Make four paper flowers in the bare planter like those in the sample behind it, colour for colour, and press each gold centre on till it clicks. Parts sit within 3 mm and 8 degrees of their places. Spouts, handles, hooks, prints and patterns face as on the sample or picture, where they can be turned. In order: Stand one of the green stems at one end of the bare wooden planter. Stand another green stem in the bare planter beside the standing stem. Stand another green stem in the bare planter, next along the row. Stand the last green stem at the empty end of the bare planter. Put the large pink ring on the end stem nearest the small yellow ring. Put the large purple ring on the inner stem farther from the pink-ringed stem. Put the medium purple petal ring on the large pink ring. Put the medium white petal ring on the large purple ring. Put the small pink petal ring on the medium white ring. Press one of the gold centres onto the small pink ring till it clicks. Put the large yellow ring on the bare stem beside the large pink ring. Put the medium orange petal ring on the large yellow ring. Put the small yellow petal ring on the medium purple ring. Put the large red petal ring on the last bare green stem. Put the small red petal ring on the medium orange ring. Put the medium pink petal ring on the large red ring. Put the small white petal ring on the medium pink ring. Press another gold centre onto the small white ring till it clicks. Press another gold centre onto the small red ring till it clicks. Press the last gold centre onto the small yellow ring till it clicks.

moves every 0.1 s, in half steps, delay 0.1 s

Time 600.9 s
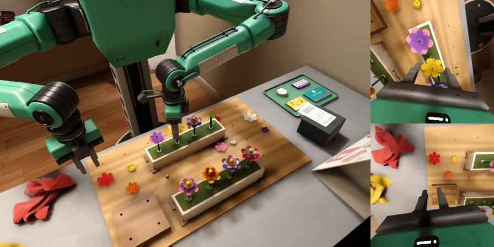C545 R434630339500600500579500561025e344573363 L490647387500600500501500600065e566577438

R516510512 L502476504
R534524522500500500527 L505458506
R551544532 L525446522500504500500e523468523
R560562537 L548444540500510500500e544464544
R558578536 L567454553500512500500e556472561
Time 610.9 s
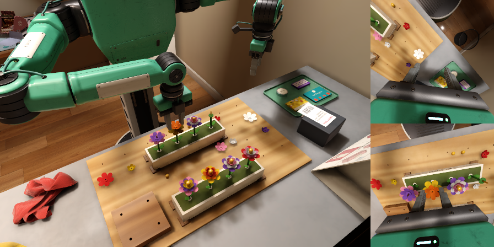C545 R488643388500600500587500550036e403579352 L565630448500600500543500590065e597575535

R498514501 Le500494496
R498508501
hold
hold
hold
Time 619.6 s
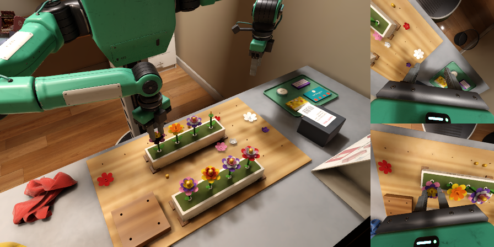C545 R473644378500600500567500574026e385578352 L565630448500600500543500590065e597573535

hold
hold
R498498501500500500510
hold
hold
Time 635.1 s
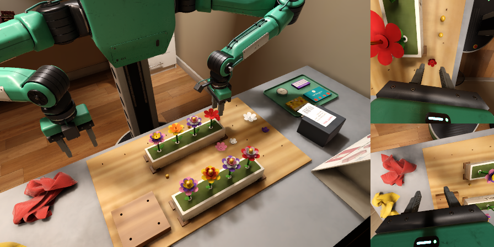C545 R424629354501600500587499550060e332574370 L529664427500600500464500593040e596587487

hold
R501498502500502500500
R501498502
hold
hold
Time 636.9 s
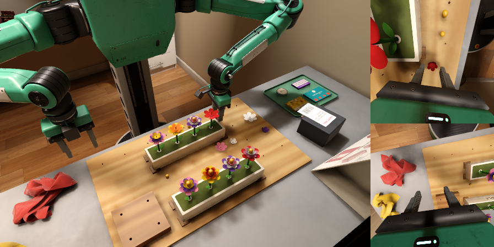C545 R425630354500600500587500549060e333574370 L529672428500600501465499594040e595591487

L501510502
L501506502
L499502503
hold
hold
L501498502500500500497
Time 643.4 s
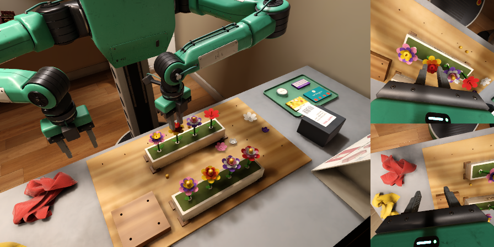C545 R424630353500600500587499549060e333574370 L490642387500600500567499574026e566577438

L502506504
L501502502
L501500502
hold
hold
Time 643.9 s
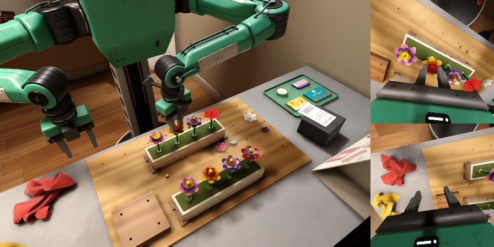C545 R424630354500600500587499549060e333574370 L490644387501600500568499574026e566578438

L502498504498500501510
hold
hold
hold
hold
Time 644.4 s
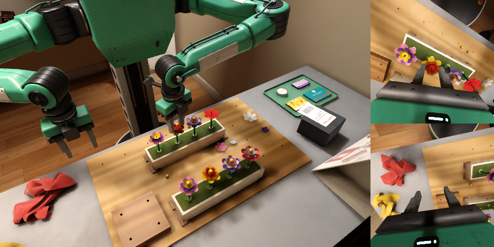C545 R424630354500600500587499549060e333574370 L490644387500600500568500574036e566578438

hold
L501478502
L505458502500502500512
L537454503500510500500
L570462506500518500500e543476542
L591474508500522500500
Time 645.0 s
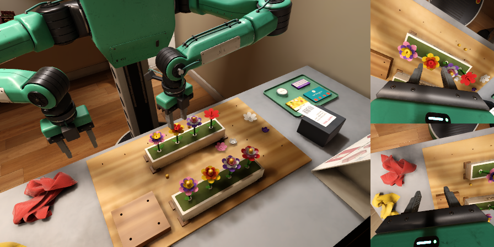C545 R424630353501600500587499549060e333574370 L493638387500600500570500571048e568574441

L600486508500522500500
L600496508500522500500
L597500507500522500500
L584508506500520500500e531504545
L568516505500516500500
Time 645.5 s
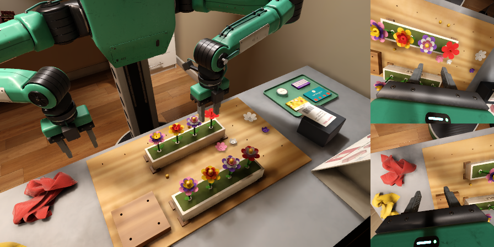C545 R424630354500600500587499549060e333574370 L519634389500600500584500555048e582573457

L541520504500510500500
L515522504
L503516503499502498500
L501508502
L499502503
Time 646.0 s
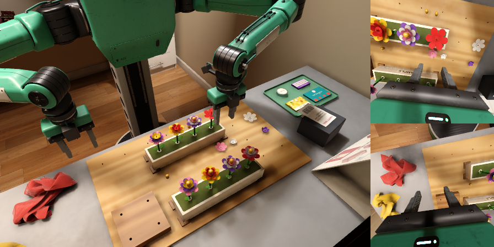C545 R424630353500600500587500549060e333574370 L529640389500600500588500547048e586576463

hold
hold
hold
hold
L499498503
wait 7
L499516503
L499536503
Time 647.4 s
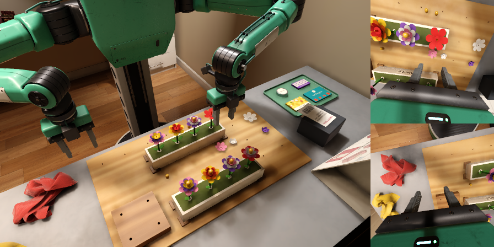C545 R424630354500600500587500549060e333574370 L529640389500600500588500547048e586576462

L501550502
L502556504500498500500
L502558504e495526494
L502558504e496526495
L502558504e497528497
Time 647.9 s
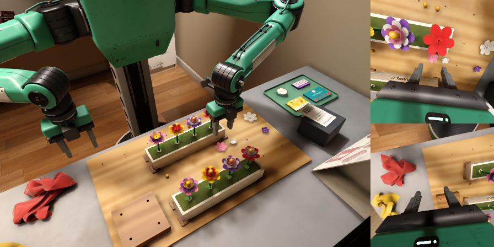C545 R424630353500600500587500549060e333574370 L529654390500600500588500548048e585583461

L499560503
L501556502
L499552503
L499540503
L501530502
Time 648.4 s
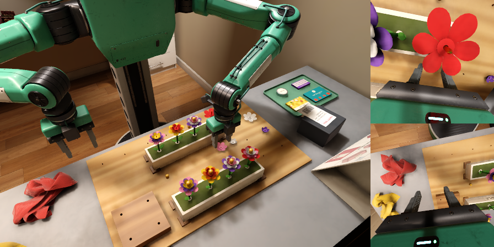C545 R424630353500600500587499549060e333574370 L529670390500600500588500548048e584591460

L501518502
L500508504
hold
L501500502
L501498502500500500497
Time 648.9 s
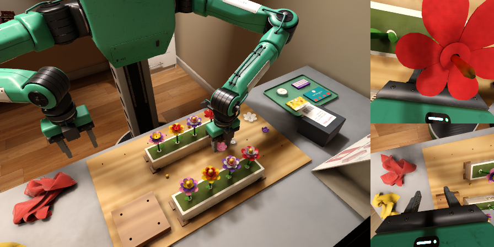C545 R424630354500600500587499549060e333574370 L529675390500600500588500548048e583594460

L501498502500500500496
L501498502500500500497
L499498503
L499498503500500500497
hold
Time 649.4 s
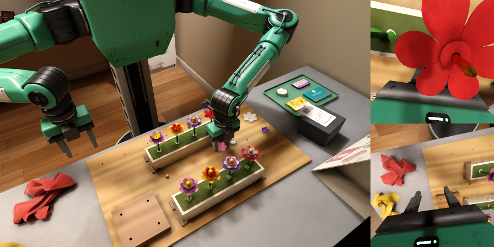C545 R424630354500600500587500549060e333574370 L529675390500600500588499548042e583594460

L501498502498500501497
hold
L501498502500500500500
hold
L499498503500500500497
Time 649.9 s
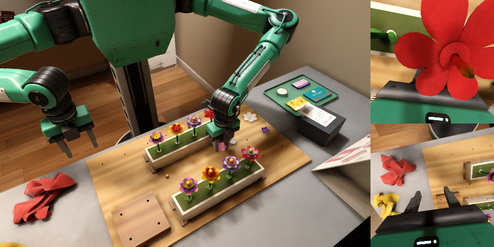C545 R424630354500600500587500549060e333574370 L529675390500600500588500548037e583594460

L499500503500500500496
L501500502500500500508
L501496502
L501480502
L501456502e504474500
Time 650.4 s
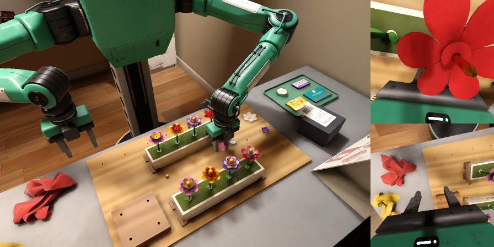C545 R424630354500600500587499549060e333574370 L529675390500600500588500548036e583594460

L502428504e508458503
L502406504e510454507
L499396503e505448502
L498396505
L487406525
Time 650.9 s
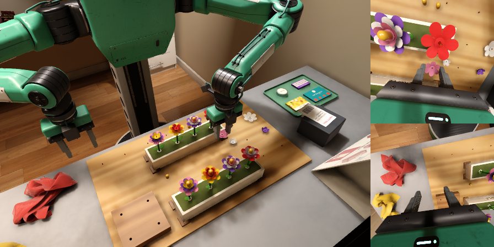C545 R424630354500600500587500549060e333574370 L529654390500600500588500548036e585582462

L474420551
L468444565500498500500
L468468565
L477494547
L489512525
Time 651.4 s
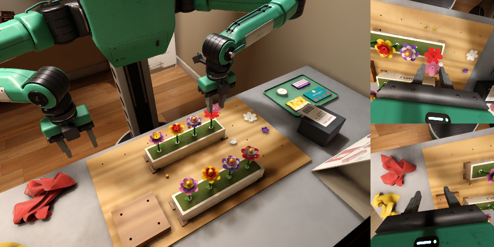C545 R424630354500600500587499549060e333574370 L522636402500600499587500549036e588574467

L495516509
L499510503e499498498
Re505498496 Le497494499
hold
L500500504
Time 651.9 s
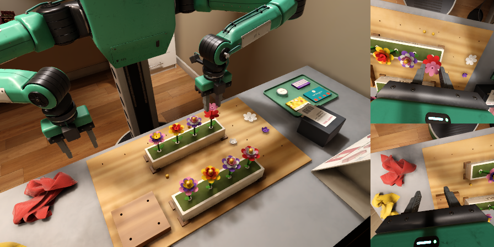C545 R424630353500600500587500549060e333574370 L521639405500600500587500549036e588574467

hold
L501498502
hold
hold
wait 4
L499508503
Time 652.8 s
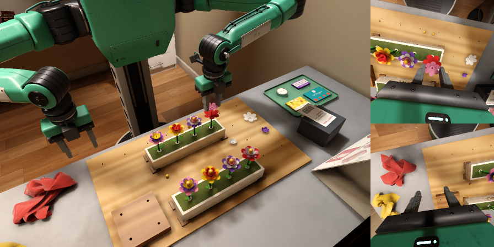C545 R424630354500600500587500549060e333574370 L521639405500600500587500549036e588574467

L499516503
L501518502
L501516502
L501516502
L501516502
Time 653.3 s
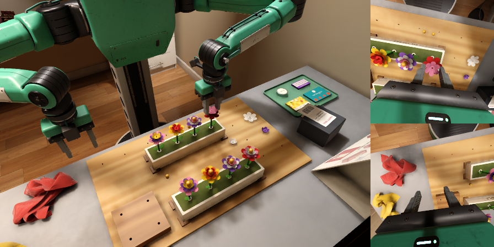C545 R424630354500600500587500549060e333574370 L521643405500600500587500549036e588576467

L501514502
L499508503
L499504503
hold
hold
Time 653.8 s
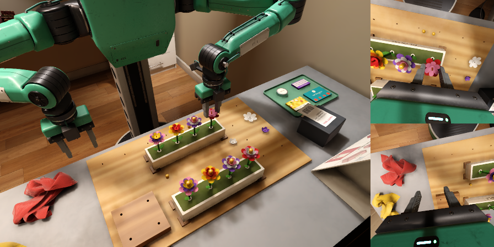C545 R424630354500600500587500549060e333574370 L521646405500600500587500549036e588578467

L501500502500498500512
hold
L501498502500500500500
hold
hold
L500500504
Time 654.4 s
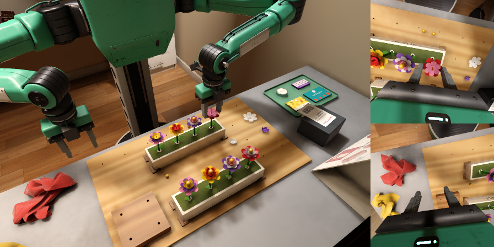C545 R424630354500600500587500549060e333574370 L521646405500600500587500549048e588578467

hold
hold
hold
hold
L501480502
L504462500500498500500
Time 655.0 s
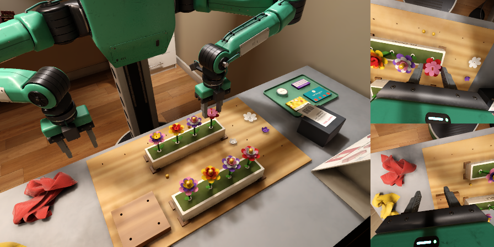C545 R424630354500600500587500549060e333574370 L521646405500600500587500549048e588578467

L528462490500490500500
L554478478500480500492
L568510472500474500500
L568542472500472500500e508520514
L557566477500474500500e504530509
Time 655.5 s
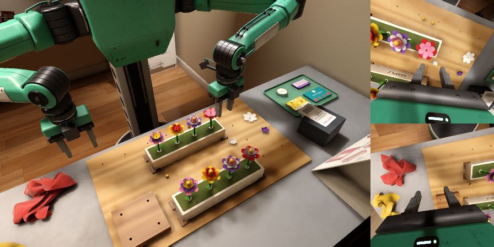C545 R424630354500600500587500549060e333574370 L532642400500600501578500563040e590576471

L543576483499474498500e502532504
L526572490497476499500
L514560496498482501500
L506542499500488500500
L501528502
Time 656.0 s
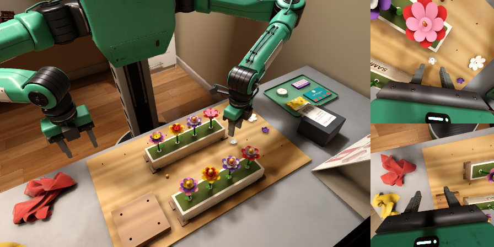C545 R424630354500600500587500549060e333574370 L541661396500600501563500578040e590585472

L499516503
L499506503
hold
L501500502
hold
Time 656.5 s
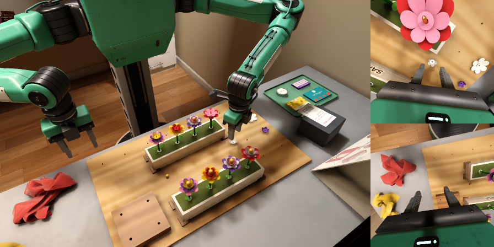C545 R424630354500600500587500549060e333574370 L541664396500600501562500578040e590587471

hold
L499518503
L500538504
L502542504
L501534502
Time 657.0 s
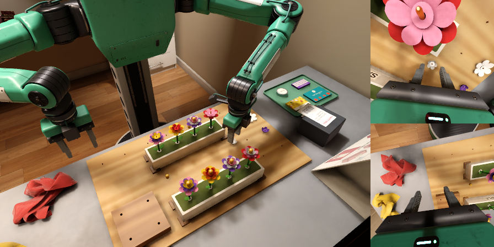C545 R424630354500600500587500549060e333574370 L542670396500600501562499578040e590590471

L499522503e498504495
L499512503e498500495
hold
hold
hold
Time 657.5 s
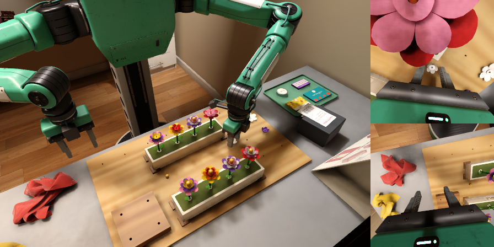C545 R424630354500600500587500549060e333574370 L542674396500600501562499578040e589592470

L499498503498502501497
L499498503498502501496
L501498502500500500497
hold
L499500503500500500497
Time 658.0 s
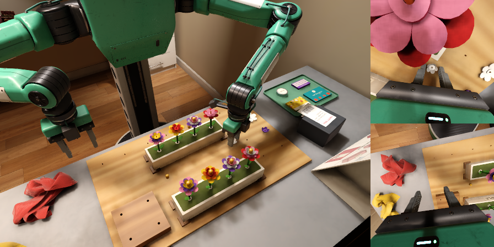C545 R424630354500600500587500549060e333574370 L542674396500600500563500578034e589592471

L499500503
L499498503500500500497
hold
L501498502500500500497
hold
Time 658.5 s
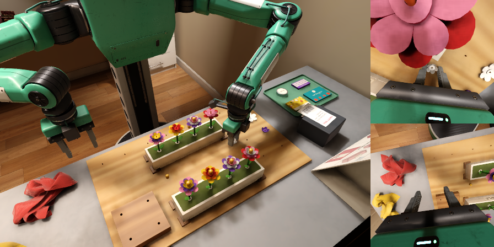C545 R424630354500600500587500549060e333574370 L541674396500600500563500578027e589592471

hold
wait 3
L501482502
L499462503
L499438503
L497418503499502498500
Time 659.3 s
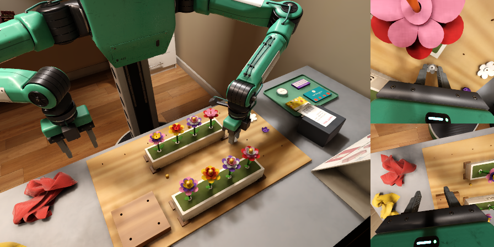C545 R425630353500600500587500549060e333574370 L541671396500600500563500578026e589590471

L490408507e506454504
L481408511500504500500e501456497
L470410516e500458496
L459416521500504500500
L446426526500504500500
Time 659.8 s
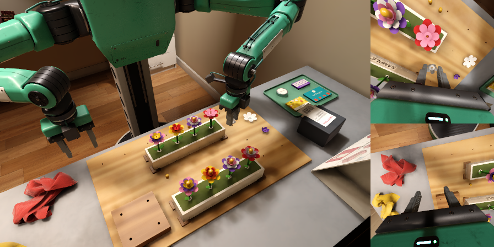C545 R424630354500600500587500549060e333574370 L537647398500600500565500576026e591579472

L440440531500504500500
L443468530501504502500
L452494526
L472512515502502499500
L492518506
